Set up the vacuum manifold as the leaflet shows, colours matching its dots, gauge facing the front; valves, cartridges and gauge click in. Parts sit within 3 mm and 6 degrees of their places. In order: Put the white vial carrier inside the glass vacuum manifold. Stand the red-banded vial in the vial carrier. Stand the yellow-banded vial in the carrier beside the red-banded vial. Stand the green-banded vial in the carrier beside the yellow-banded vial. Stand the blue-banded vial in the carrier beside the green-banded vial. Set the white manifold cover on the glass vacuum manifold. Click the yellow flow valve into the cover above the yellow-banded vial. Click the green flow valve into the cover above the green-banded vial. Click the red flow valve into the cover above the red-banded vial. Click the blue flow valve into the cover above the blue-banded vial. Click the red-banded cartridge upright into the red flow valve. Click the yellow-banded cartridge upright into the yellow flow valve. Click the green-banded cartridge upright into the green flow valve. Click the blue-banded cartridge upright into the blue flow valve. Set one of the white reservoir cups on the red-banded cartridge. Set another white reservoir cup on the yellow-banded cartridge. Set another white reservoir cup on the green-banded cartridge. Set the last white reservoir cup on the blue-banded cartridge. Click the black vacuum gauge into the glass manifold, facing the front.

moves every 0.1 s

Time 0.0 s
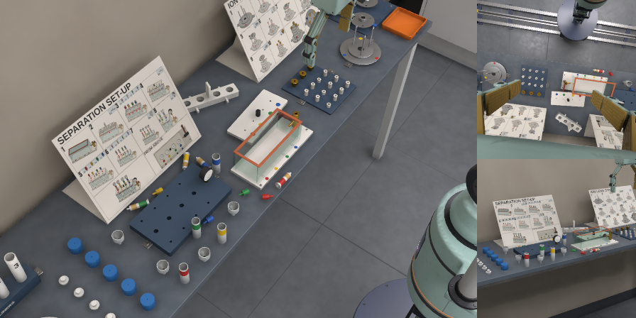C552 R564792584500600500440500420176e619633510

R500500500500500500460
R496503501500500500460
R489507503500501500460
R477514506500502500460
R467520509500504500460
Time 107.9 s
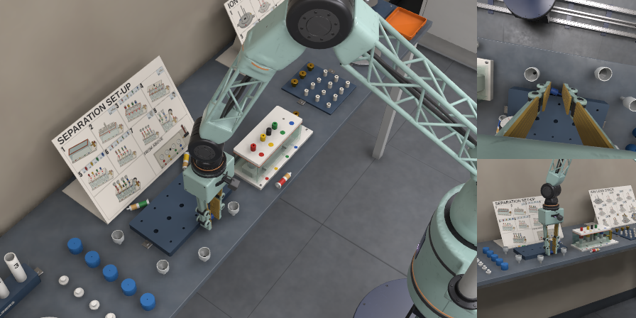C552 R482863485500600500442499419033e537676478

R501476498500497500500
R505485493500492499500
R507496488500487499500
R509507483500483499500
R511512482500480500500
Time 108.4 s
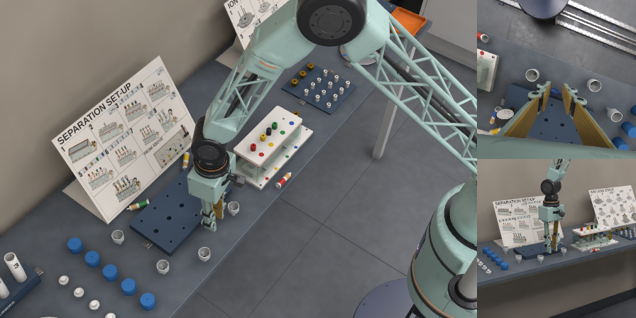C552 R485859480500600500460500408033e541671474

R509516485499482500500
R506518490499486500500
R503516495499492500500
R501512498
R500506500500499500500
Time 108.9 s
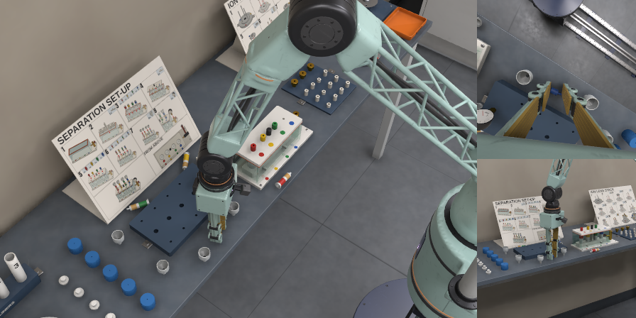C552 R487867476500600499477499403033e537675472

hold
hold
hold
R500500500500500500511
hold
hold
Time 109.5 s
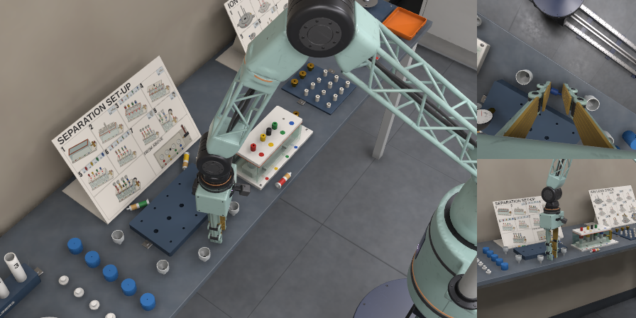C552 R487867476500600499477500403033e536675472

hold
hold
hold
R500499500
R500493500
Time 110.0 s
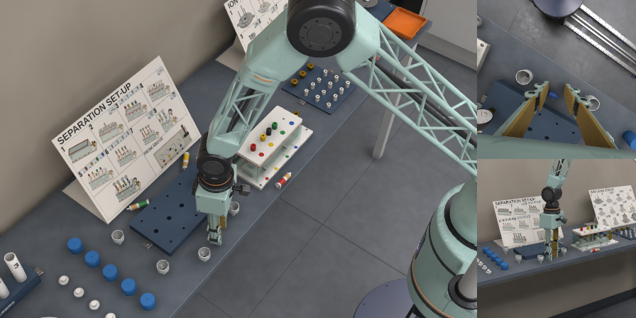C552 R487867476500600499477500403044e536675472

R500486500
R500485500500495501500
R500489500499490502500
R500494501499482502500
R500495502499477503500
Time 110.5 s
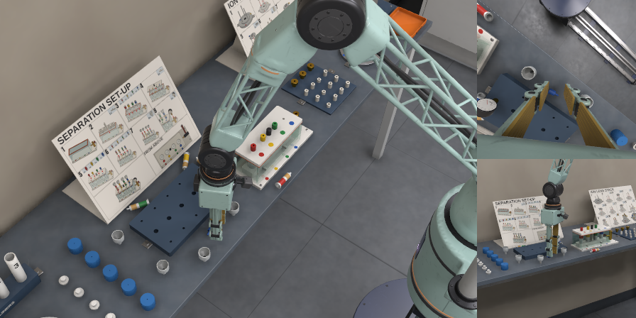C552 R487861476498600499491498400044e541671472

R500498502498474503500
R501499503498473503500
R499500504498473504500
R499500503498473504500
R500500504498473504500
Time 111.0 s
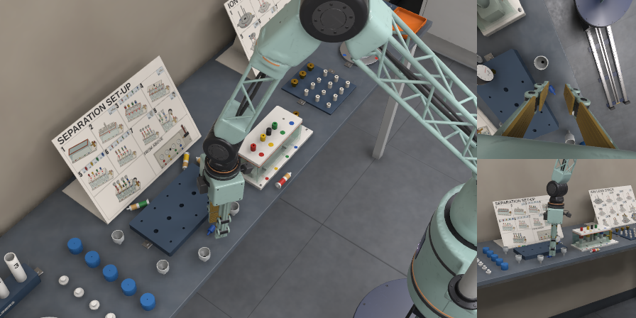C552 R487861477494600494534497406044e542670476

R500501504498473503500
R500501504498474503500
R500501503498475504500
R500501503499476504500
R500500503499480503500
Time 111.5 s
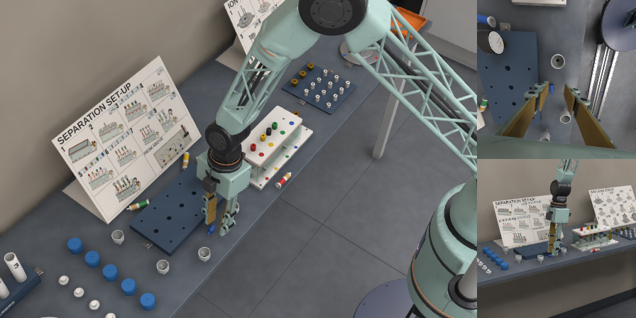C552 R487861479492599488573498432044e543670481

R500500503499484502500
R501501503499489501500
R500501502499493501500
hold
R500500501500499500500
